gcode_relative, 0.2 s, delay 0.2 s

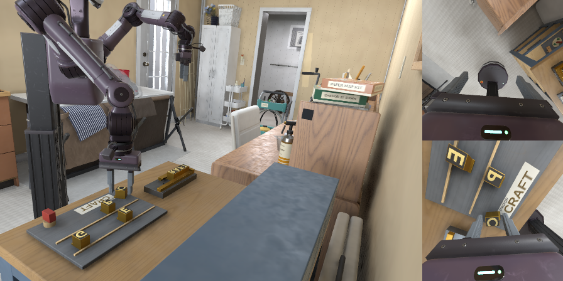R 243 -563 39, -1 0 -100, -97 23 1, 44. L 510 46 330, 0 0 -100, 0 -100 0, 110. Base. Camera 288 -1376 456, 25 92 -29, 97 -24 9

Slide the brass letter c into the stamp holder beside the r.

T1 G91 G1 X0.0 Y0.0 Z0.0 A0.0 B0.0 C0.0 S20.7
